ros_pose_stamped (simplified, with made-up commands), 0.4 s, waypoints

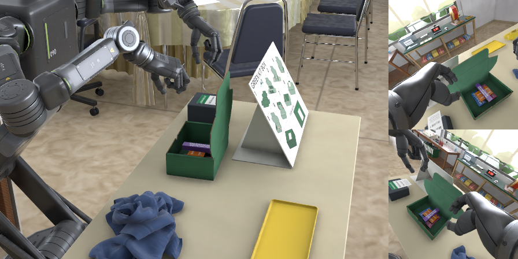R 469 -116 285, 1 30 -95, 92 36 12, 25, tips 15 27 124, 24 67 125, 7 67 125, -10 40 66, -21 39 60. L 512 107 295, 3 -31 -95, -98 15 -8, 26, tips 15 -27 124, 24 -67 125, 6 -67 125, -10 -40 66, -21 -40 60. Base. Camera 877 -1444 869, -22 86 -46, 97 25 0
right_pose: {position: {x: 0.4691, y: -0.1165, z: 0.2850}, orientation: {x: -0.550, y: -0.821, z: -0.129, w: 0.083}}
right_gripper: {position: 0.0255}
right_thumb: {thumb_x: 0.0150, thumb_y: 0.0266, thumb_z: 0.1239}
right_index: {index_x: 0.0236, index_y: 0.0672, index_z: 0.1253}
right_middle: {middle_x: 0.0068, middle_y: 0.0669, middle_z: 0.1250}
right_ring: {ring_x: -0.0099, ring_y: 0.0402, ring_z: 0.0664}
right_little: {little_x: -0.0208, little_y: 0.0392, little_z: 0.0597}
left_pose: {position: {x: 0.5117, y: 0.1068, z: 0.2950}, orientation: {x: 0.637, y: -0.754, z: 0.130, w: 0.090}}
left_gripper: {position: 0.0257}
left_thumb: {thumb_x: 0.0149, thumb_y: -0.0266, thumb_z: 0.1241}
left_index: {index_x: 0.0236, index_y: -0.0671, index_z: 0.1252}
left_middle: {middle_x: 0.0064, middle_y: -0.0675, middle_z: 0.1254}
left_ring: {ring_x: -0.0097, ring_y: -0.0401, ring_z: 0.0664}
left_little: {little_x: -0.0214, little_y: -0.0395, little_z: 0.0599}
base: {forward: 0.0000, left: 0.0000, turn_left: 0.000}

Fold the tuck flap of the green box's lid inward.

right_pose: {position: {x: 0.5828, y: -0.0840, z: 0.3057}, orientation: {x: -0.683, y: -0.699, z: -0.175, w: 0.116}}
right_thumb: {thumb_x: 0.0151, thumb_y: 0.0263, thumb_z: 0.1239}
right_middle: {middle_x: 0.0063, middle_y: 0.0663, middle_z: 0.1247}
right_ring: {ring_x: -0.0099, ring_y: 0.0395, ring_z: 0.0660}
right_little: {little_x: -0.0211, little_y: 0.0392, little_z: 0.0589}
left_pose: {position: {x: 0.5956, y: 0.0735, z: 0.3042}, orientation: {x: 0.683, y: -0.699, z: 0.177, w: 0.116}}
left_gripper: {position: 0.0259}
left_thumb: {thumb_x: 0.0150, thumb_y: -0.0264, thumb_z: 0.1241}
left_index: {index_x: 0.0236, index_y: -0.0673, index_z: 0.1253}
left_middle: {middle_x: 0.0066, middle_y: -0.0680, middle_z: 0.1249}
left_ring: {ring_x: -0.0097, ring_y: -0.0397, ring_z: 0.0659}
left_little: {little_x: -0.0212, little_y: -0.0395, little_z: 0.0600}
